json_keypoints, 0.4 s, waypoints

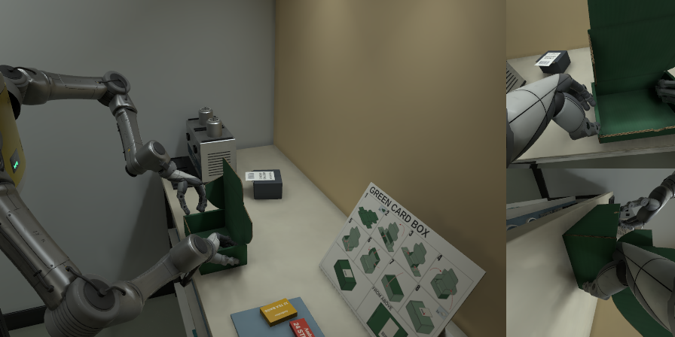R 653 -125 852, 78 2 -62, -2 100 0, 7, tips 17 43 133, 24 66 134, 6 66 135, -11 66 131. L 583 108 908, 2 -42 -91, -97 -23 9, 34, tips 14 -25 134, 25 -75 135, 7 -75 136, -12 -76 132. Base. Camera 376 -1119 1651, 29 85 -43, 95 -32 -1
{"right": {"points": [558.8, -127.1, 926.9, 653.1, -138.6, 852.3, 652.5, -111.2, 852.4], "thumb": [17.3, 42.5, 133.5], "index": [23.9, 66.2, 133.8], "middle": [6.5, 66.0, 134.9], "ring": [-11.3, 65.8, 131.4]}, "left": {"points": [580.2, 158.5, 1016.9, 556.8, 101.5, 910.6, 608.9, 114.0, 905.9], "thumb": [14.4, -25.0, 133.8], "index": [25.0, -74.9, 135.2], "middle": [6.5, -75.1, 135.6], "ring": [-11.6, -75.8, 131.5]}, "base": [0.0, 0.0, 0.000]}

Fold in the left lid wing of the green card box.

{"right": {"points": [558.0, -128.5, 938.8, 655.5, -142.7, 868.3, 654.6, -109.0, 868.3], "thumb": [16.2, 39.2, 133.5], "index": [23.9, 71.3, 133.8], "middle": [6.5, 70.1, 135.0], "ring": [-11.3, 69.8, 131.4]}, "left": {"points": [579.2, 157.0, 1005.5, 563.6, 102.9, 897.8, 600.3, 111.7, 894.8], "thumb": [15.4, -38.2, 132.2], "index": [24.3, -67.7, 134.1], "middle": [6.5, -71.1, 134.6]}, "base": [0.2, -0.2, 0.000]}
